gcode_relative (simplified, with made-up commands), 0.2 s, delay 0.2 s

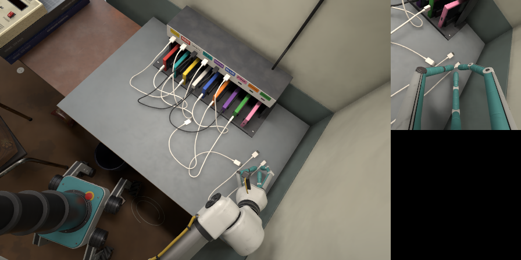R 385 -686 55, 70 -19 -69, -12 -98 15, 12, tips 0 -12 199, 11 6 199, -11 6 199. Base. Camera 180 -464 841, 32 3 -95, 33 -94 8

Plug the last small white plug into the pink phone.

G91 G1 X7.4 Y-4.6 Z-2.3 A0.0 B0.0 C0.0 S10.3
M100 (thumb) 0.0 2.1 -0.5
M100 (index) -2.4 -2.2 -1.1
M100 (middle) 2.4 -1.5 -1.0
